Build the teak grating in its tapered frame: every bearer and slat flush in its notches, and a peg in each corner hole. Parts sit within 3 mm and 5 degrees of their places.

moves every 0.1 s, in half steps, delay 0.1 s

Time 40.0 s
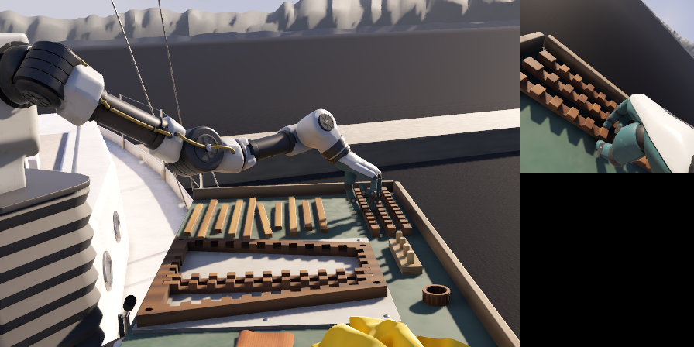C512 R556607633501600500600499497010t515529624i516565625m506544574r490540566l479539560e461562592

hold
Rt500504500i500497500
hold
Rt500504500
Rt500504500i500497500
Rt500504500i500497500
Rt500501500i499500500
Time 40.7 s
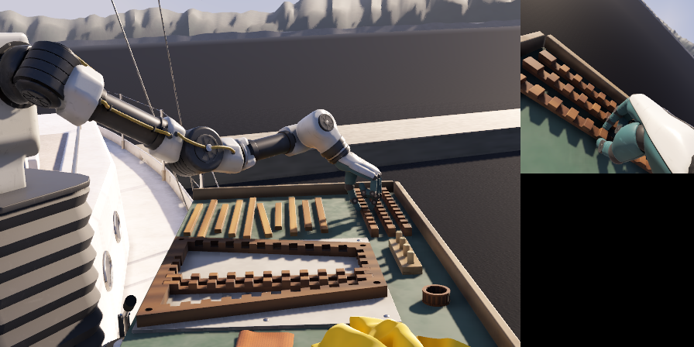C512 R556607633501600500600499497004t515534624i515562625m506544574r490540565l479539559e461562592

Rt500504499i500496499m500500499r500500499l500500499
Rt501508497i502492497m500500497r500500497l501500497
Rt501509497i502491497
Rt501510497i502490497m500500497r500500497l501501497
Rm500500497r500500497l501501497
Rm500500497
Rm500500497r500500497l500500498
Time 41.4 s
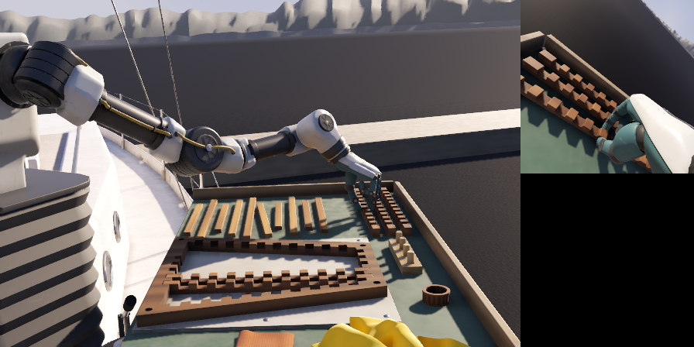C512 R556607633501600500600499497003t515534624i516561625m506544570r491540561l479540555e461562592

Rm500500497r499500497l500500498
hold
Rm500500497r500501498l500501498
hold
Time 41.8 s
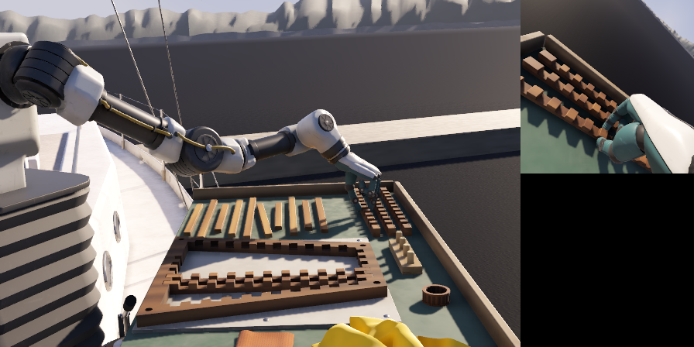C512 R556607633501600500600499497003t515534624i516561625m506544566r490540558l479540553e461562592

R496492499m500500497
R496476499m500501498r499501499l500501499
R496454499500498500500
R493420495500492500500
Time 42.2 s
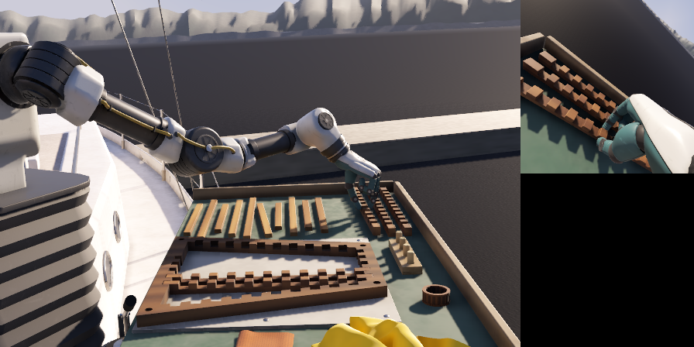C512 R556604633501600500600499497003t515534624i516561625m506545563r490541557l478541552e461562592

R489404488500482502500r500501499
R481422477499464506500
R473458469498446509500
R471486465496438511500
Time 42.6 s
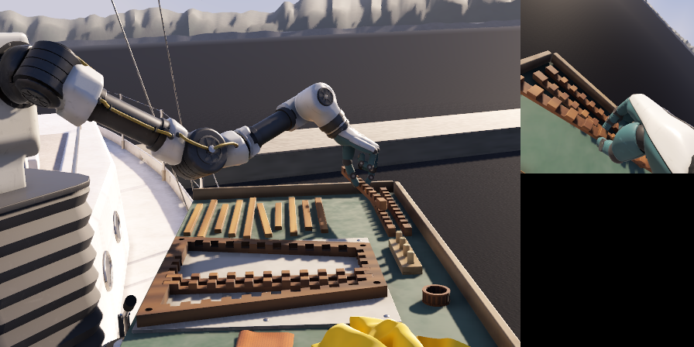C512 R553591630498600499598502518003t515534624i516561625m506545563r490542556l478541551e464564584

R471494465496434509500
R469496465496434509500
R467496466496434509500
R467494466494436509500
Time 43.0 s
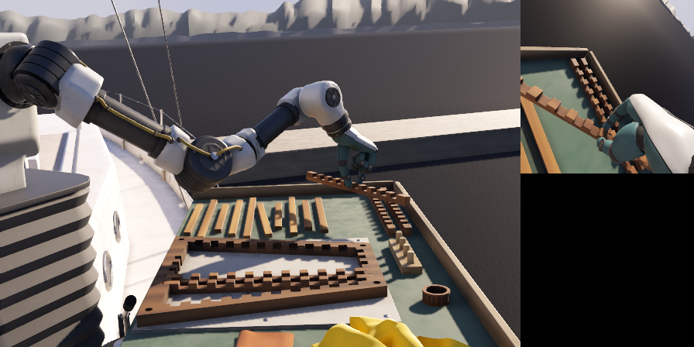C512 R547591623494600494581508558003t515534624i516561625m506545563r490542556l478541551e467565569

R469494465493436507500
R469496465493436505500
R469498465493434505500
R467496466491436506500
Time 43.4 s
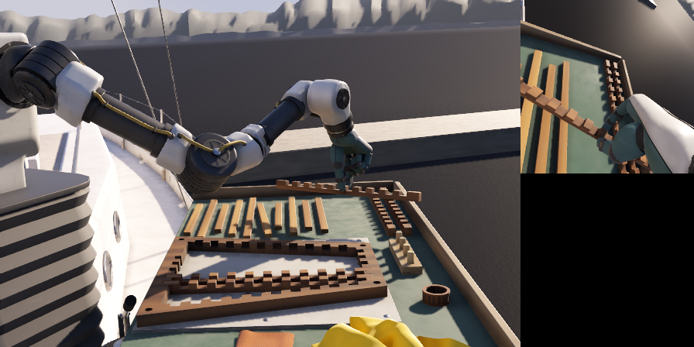C512 R542591616494599486549515586003t515534624i516561625m506545563r490542556l478541551e470562559

R467496466491436504500
R467496466490436502500
R467496466490436502500
R467494466490436500500
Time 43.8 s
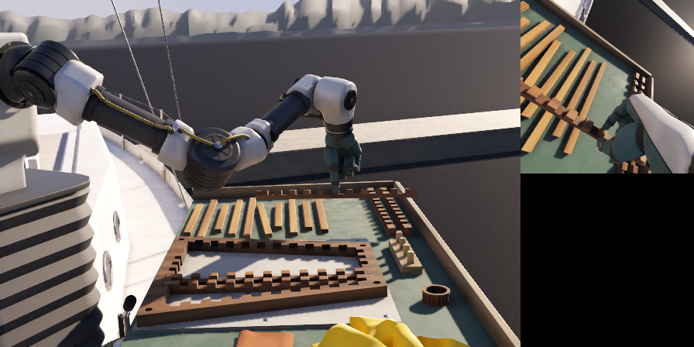C512 R536591610500598478509522597003t515534624i516561625m506545563r490542556l478541551e472559554

R467496466490436500500
R469496469492446500500
R475496476494458499500
R485496487496476499500
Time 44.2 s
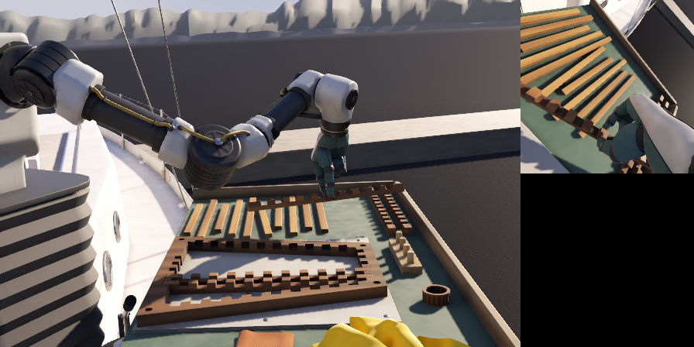C512 R531591604509596475474527593003t515534624i516561625m506545563r490542556l478541551e473558551

R493494493498490500500
hold
hold
hold
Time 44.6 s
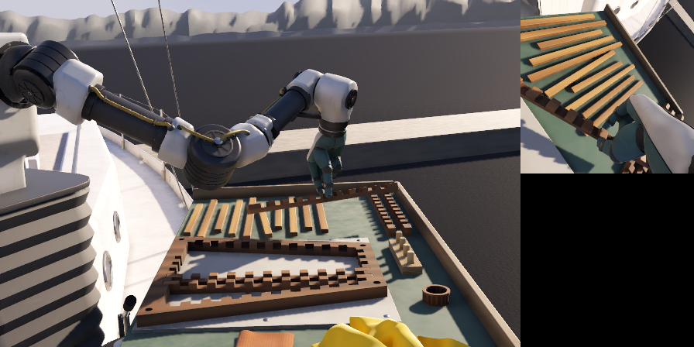C512 R531590603510596474470528591003t515534624i516561625m506545563r490542556l478541551e473558551

B498501496
Rt502509497r500501499 B491506484
B482512467
B474518450
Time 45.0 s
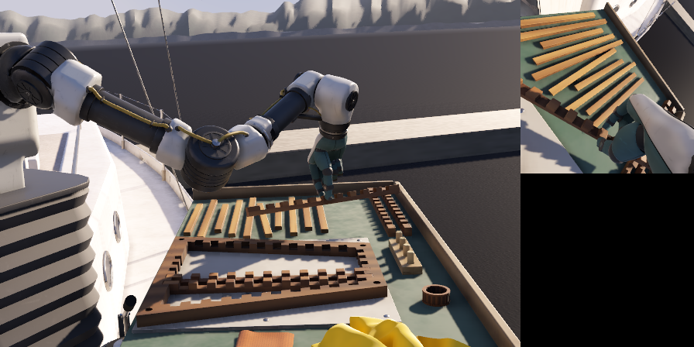C512 R529591595508596473474528592003t516535624i516561625m506545563r490543556l478541551e468558544

R486488493 B468523439
B464526432
B463526431
B467523436
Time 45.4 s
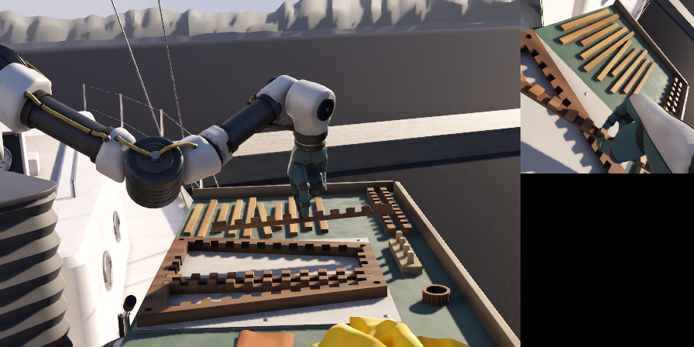C512 R511590556504596473492528596003t516534624i516561625m506545563r490543556l478541551e443558518

B472520445
B480515460
B489508478
hold
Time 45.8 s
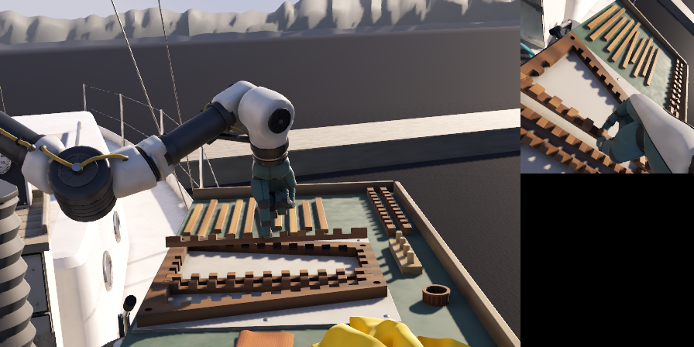C512 R497590534501596473504527596003t516534624i516561625m506545563r490543556l478541551e426558506

hold
hold
hold
hold
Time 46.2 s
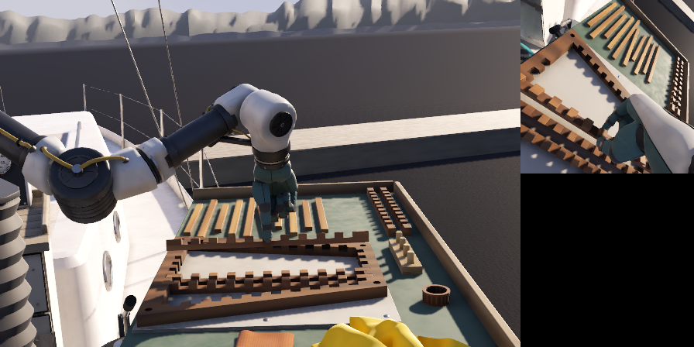C512 R499591534500596472504528596003t516534624i516561625m506545563r490543556l478541551e426558505

hold
hold
hold
hold
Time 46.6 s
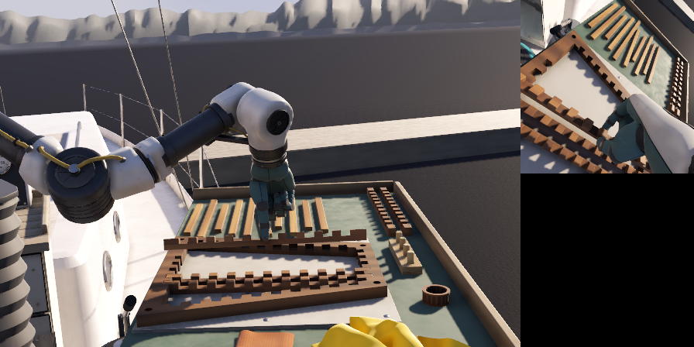C512 R498590534501596472504528596003t516534624i516561625m506545563r490543556l478541551e426558505

R501512504504500499500
R502528508506500499500
R502540508508500498500
R502538508
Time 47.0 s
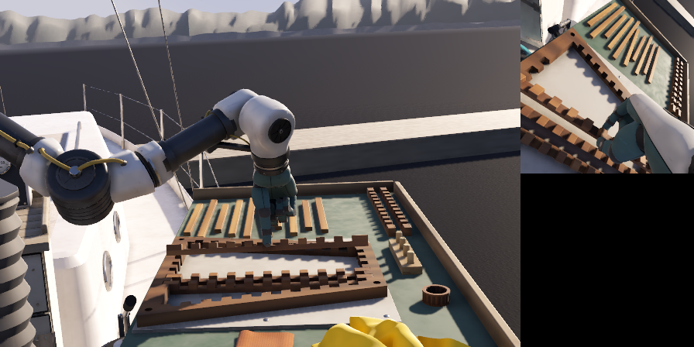C512 R499595535501597475504525597003t516534624i516561625m506545563r490543556l478541551e425559506

R499530504
R496520503
R494508501
R490502502
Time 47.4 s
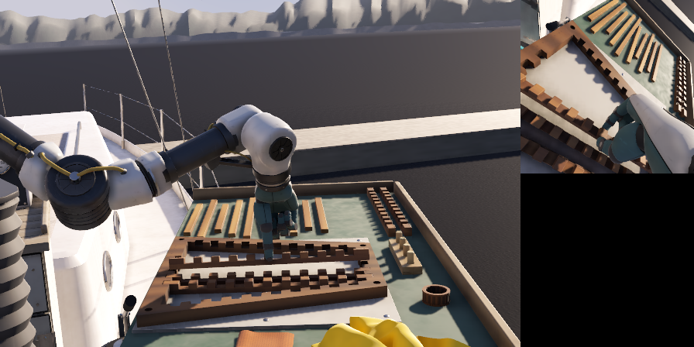C512 R499601536501597476504524597003t516534624i516561625m506545563r490543556l478541551e424561506

R492500502502500502500
R496502499501500504500
R500502502
R501500506500500502500
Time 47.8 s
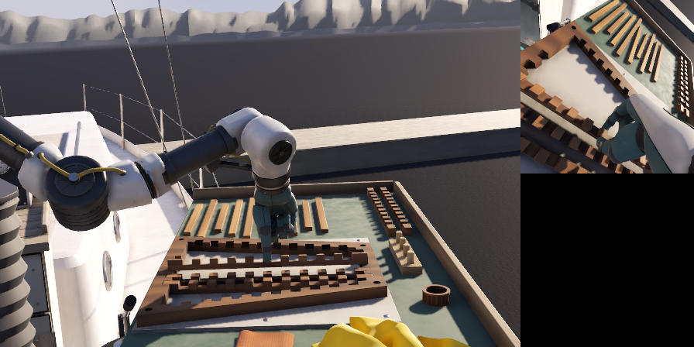C512 R498602536500597477503523597003t516535624i516561625m506545563r490543556l478541551e424561507

R499500504508500500500
R498500500516500499500
R497500495528500498500
R496500491536500499500
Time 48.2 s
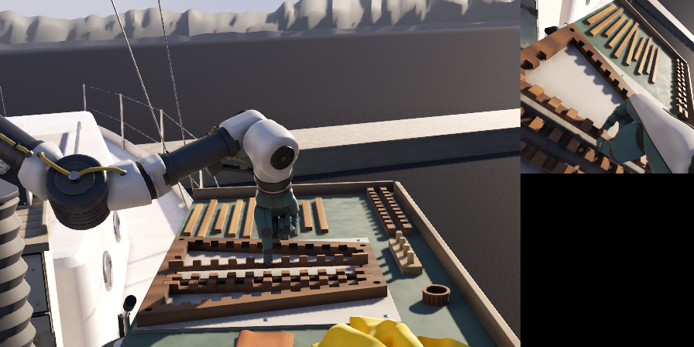C512 R499602536500599486503514599004t516534624i516560625m506545563r490543556l478541551e424560504

R496500489536500499500
R498502490528500498500
R497504495
R496508501
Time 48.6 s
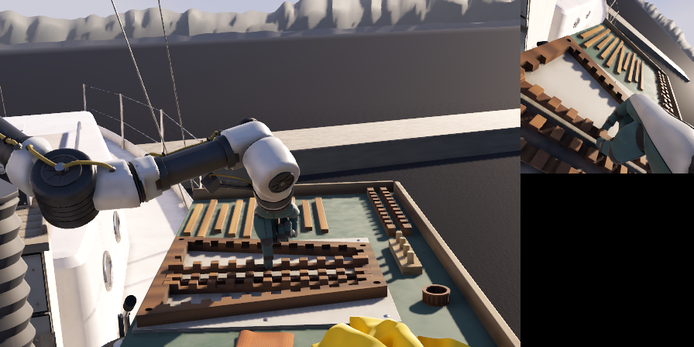C512 R498604535500600505503495600004t516534624i516560625m506545563r490543556l478541551e422556497

R496510503
R498510502
R498504500
hold
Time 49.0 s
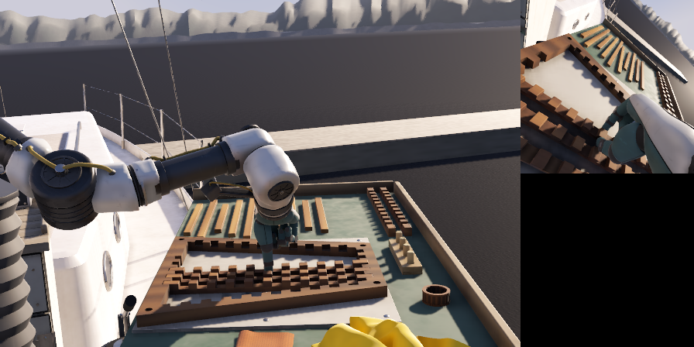C512 R499606535500600505503495600004t516534624i516560625m506545563r490543556l478541551e422557498

hold
hold
R496498501t500508498i500493498
Rt500503499i500497499
Rt500499500i500501500
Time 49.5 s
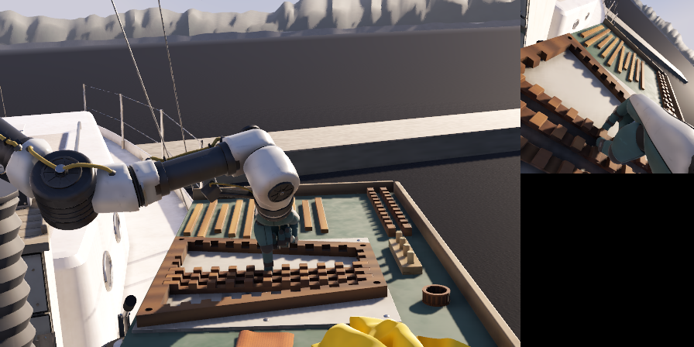C512 R498606535500600505503495600004t516534624i516560625m506545563r490543556l478541551e422557498

R498496500t500497500i500502500
R498494500
R498492500t500498500
R496478501
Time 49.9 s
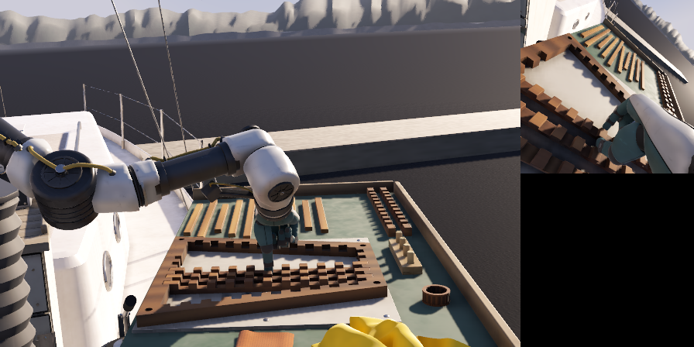C512 R499606535500600505503495600006t516533624i516562625m506545563r490543556l478541551e422557498

R496460501t500498500
R496442501t500498500m500500501r500500501
R496434501i500501500m500501504r500499502l500499504
R496452501t499499500m500500505r500498506l500499503
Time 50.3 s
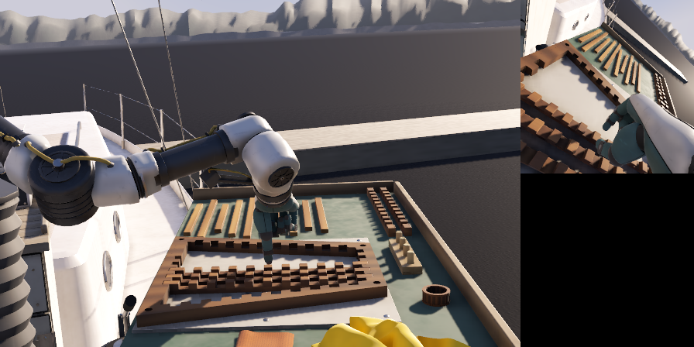C512 R499597535500600505503495600008t516530624i516563625m507545564r490542557l478541552e422554495

R496476501i499501500m500499508r500499504l501498506
Rr500499506l501499504
Rm500500503r500499505l500500503
Rm500500502l500500502
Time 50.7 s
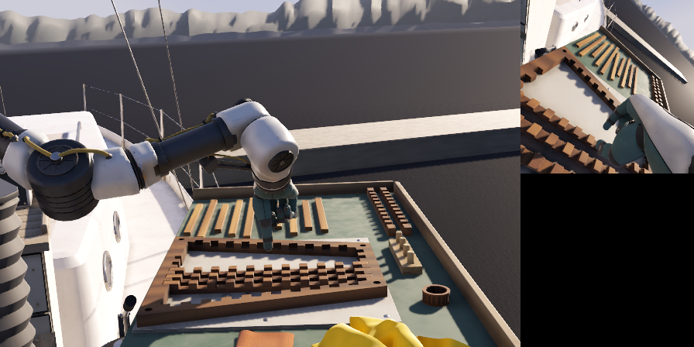C512 R499594535500600505503495600009t515530624i515564625m507544571r490541563l479540557e423553494

Rm500500502l500500502 B501499503
Rr500500501 B504497513
Rm500500502 B509494527
R500500502498500500500 B514491542
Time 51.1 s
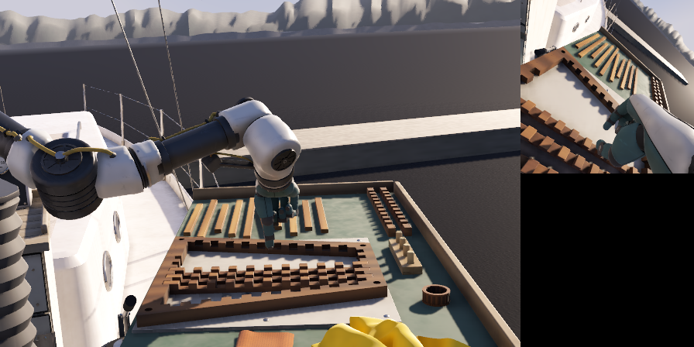C512 R501594541501600505499495600009t515530624i515564625m507544573r490540566l478539559e427553498

B519488554
B523485564
B525484571
B527483576
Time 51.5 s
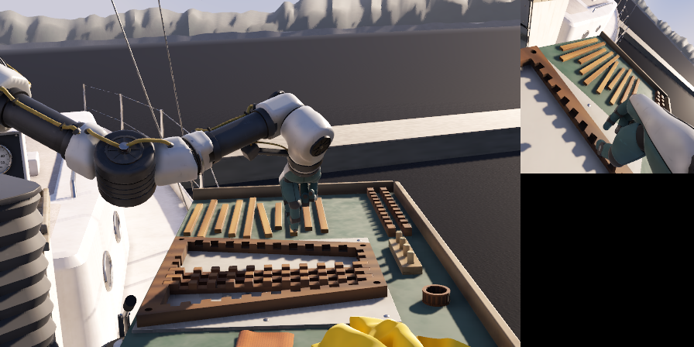C512 R514594573499600505482495598009t515530624i515564625m507544574r490540566l478540559e449553518

B527483577
B527483577
B525485573
B523486566
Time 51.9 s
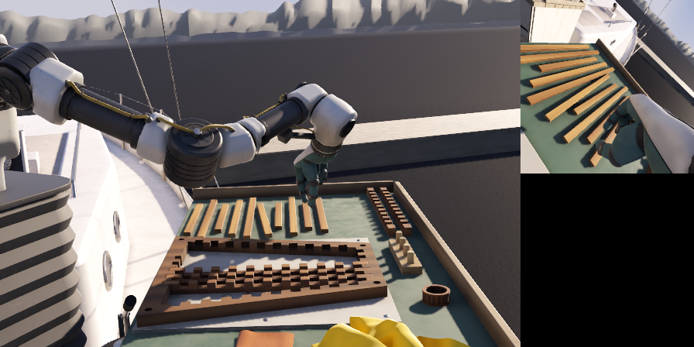C512 R522595615498600504461496592009t515530624i515564625m507544574r490540566l478540559e470553547

B519488556
B515490544
B510494530
B505497514
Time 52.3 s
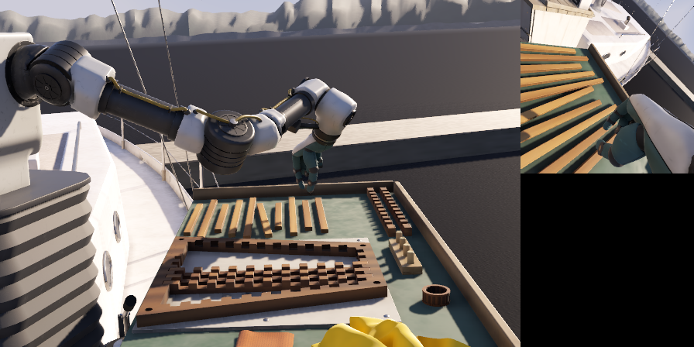C512 R522595642498600503449496586009t515530624i515564625m507544574r490540566l478540559e479553566

hold
hold
hold
hold
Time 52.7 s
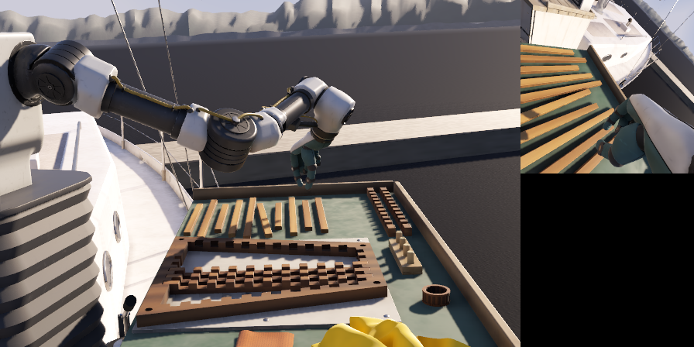C512 R521594642498600504449496586009t515530624i515564625m507544574r490540566l478540559e480553567

hold
hold
hold
hold
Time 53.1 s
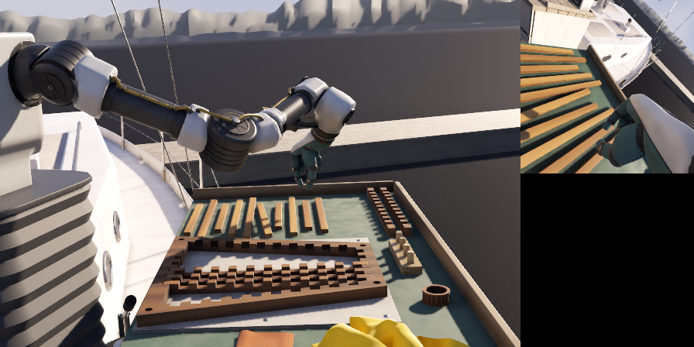C512 R521594643498600504449496586009t515530624i515564625m507544574r490540566l478540559e480553568

R505496507500512500500
R518496517500528500500
R532496526500544500500
R542496528500556498500
R550494527500562498500
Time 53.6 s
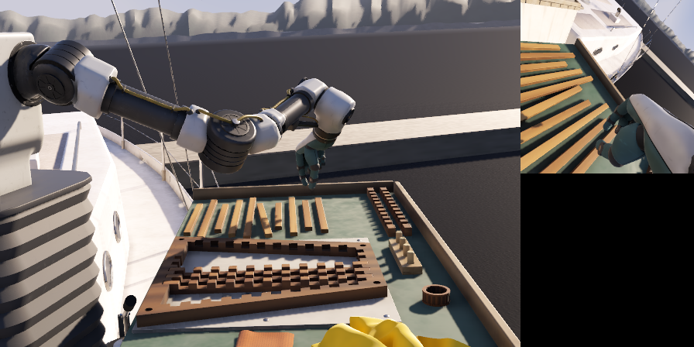C512 R526594646498600504467496594009t515530624i515564625m507544574r490540566l478540559e479554569

R552494524500564498500
R555494518500564500500
R556496513500564500500
R556496505500564498500
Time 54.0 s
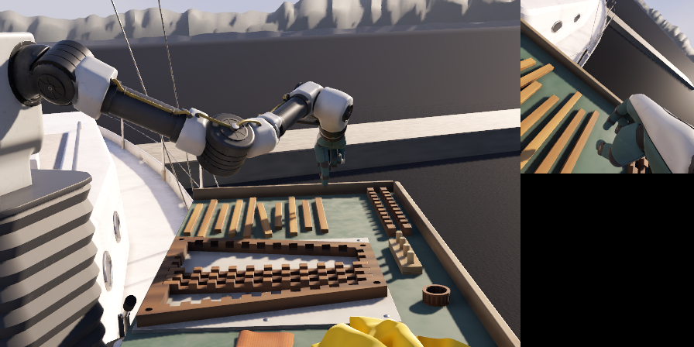C512 R537594650500600504508496600009t515530624i515564625m507544574r490540566l478540559e478556572

R555496501500564498500
R554494493500564498500
R553494487500564500500
R549496482498564498500
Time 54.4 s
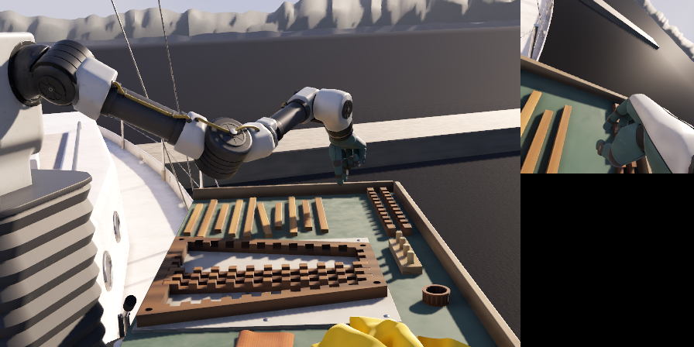C512 R548594650501600503548497587009t515530624i515564625m507544574r490540566l478540559e476559576

R546496476498564500500
R543496471498564498500
R540496465500564500500
R533496463500564500500
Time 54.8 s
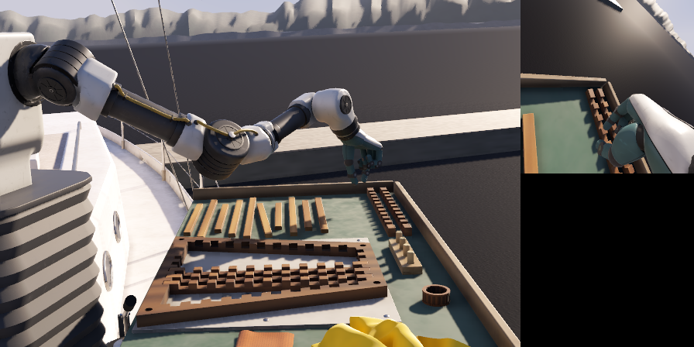C512 R558594646502600502580498560009t515530624i515564625m507544574r490540566l478540559e475560581

R530496457498564500500
R524494456498564498500
R520496455498562500500
R513496461500554500500
